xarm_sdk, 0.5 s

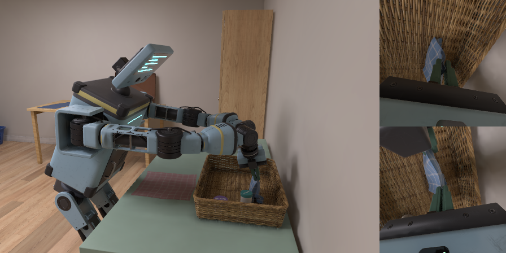R 719 -59 126, 27 25 -93, 96 -4 27, 3. L 720 37 105, 27 -14 -95, 96 1 28, 9. Base. Camera 633 -1162 622, -18 95 -25, 98 19 1
right.set_servo_cartesian([719.3, -59.2, 126.5, 163.9, -14.7, 91.7])
right.set_gripper_position(21)
left.set_servo_cartesian([720.2, 36.8, 105.2, 163.8, 8.0, 88.1])
left.set_gripper_position(67)
base.move(0.0, 0.0, 0.0)

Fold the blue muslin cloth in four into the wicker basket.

right.set_servo_cartesian([681.5, -59.4, 92.1, 164.1, -14.7, 91.9])
right.set_gripper_position(0)
left.set_servo_cartesian([683.4, 36.5, 74.1, 163.9, 8.2, 88.0])
left.set_gripper_position(41)
base.move(-0.2, -0.1, 0.0)
